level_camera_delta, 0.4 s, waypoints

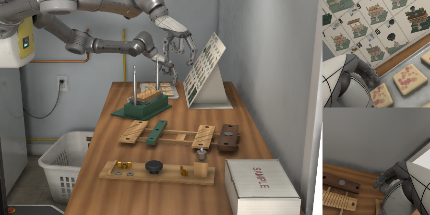R 57 337 1566, 0 100 0, 86 0 -51, 66, tips 12 10 134, 26 92 136, 7 92 135, -11 44 71. L 20 610 2299, 0 100 0, -100 0 -8, 51, tips 13 -18 134, 25 -86 135, 6 -85 135, -10 -43 71. Base. Camera 639, 0 31 95, 100 0 0

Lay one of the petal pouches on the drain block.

R500500500500500500501t500500500m500500500r500500500 L499510501500500500501t500501500i500501500m501500501r500500500 B500500500
